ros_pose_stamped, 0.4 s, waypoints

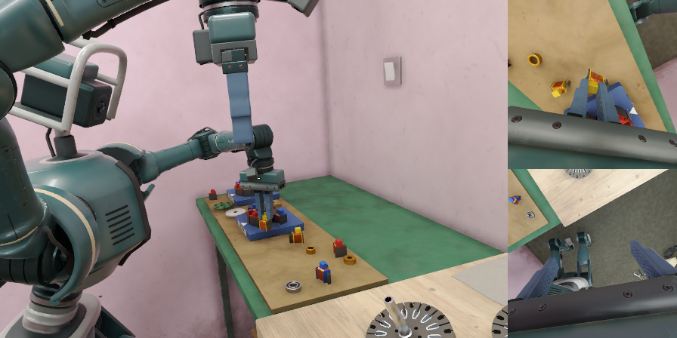R 385 -298 410, 0 0 -100, 0 -100 0, 110. L 417 206 110, 0 0 -100, -85 52 1, 14. Base. Camera 389 -768 465, 1 97 -23, 99 -3 -10
right_pose: {position: {x: 0.3851, y: -0.2982, z: 0.4104}, orientation: {x: -1.000, y: 0.000, z: 0.000, w: 0.000}}
right_gripper: {position: 0.1100}
left_pose: {position: {x: 0.4174, y: 0.2059, z: 0.1100}, orientation: {x: 0.490, y: -0.872, z: -0.003, w: 0.001}}
left_gripper: {position: 0.0140}
base: {forward: 0.0000, left: 0.0000, turn_left: 0.000}

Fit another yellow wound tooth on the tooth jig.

right_pose: {position: {x: 0.3852, y: -0.2984, z: 0.4104}, orientation: {x: -1.000, y: 0.000, z: 0.000, w: 0.000}}
left_pose: {position: {x: 0.4333, y: 0.2721, z: 0.1435}, orientation: {x: 0.274, y: -0.962, z: 0.000, w: 0.001}}
left_gripper: {position: 0.0000}
base: {forward: -0.0003, left: 0.0002, turn_left: 0.000}
